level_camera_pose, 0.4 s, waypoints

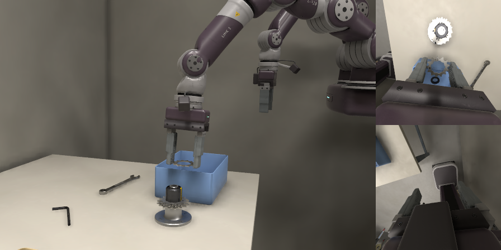R 268 101 1117, 0 100 0, 35 0 94, 94. L -4 198 751, -6 99 -10, -95 -3 30, 54. Camera 308, 0 15 99, 100 -3 0
R567525529500600500535500594094 L499549438494599490405497530054

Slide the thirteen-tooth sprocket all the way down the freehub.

L495553419493599490411498545044
